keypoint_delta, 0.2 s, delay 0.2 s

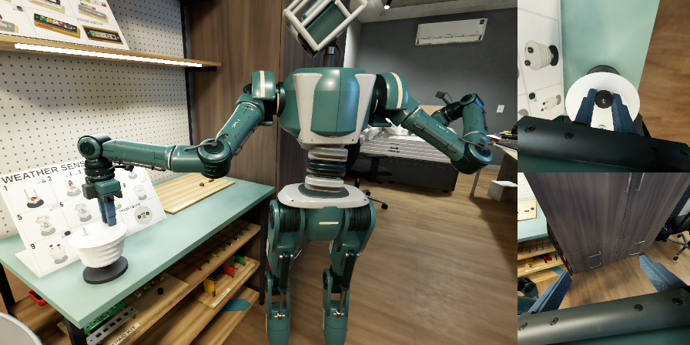R 700 162 1170, -52 53 67, 68 -22 70, 110. L -413 354 655, 0 100 -1, 78 0 -63, 26. Base. Camera 504, 0 31 95, 100 -1 0

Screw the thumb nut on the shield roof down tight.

R499500500 L499503500481500515522500485
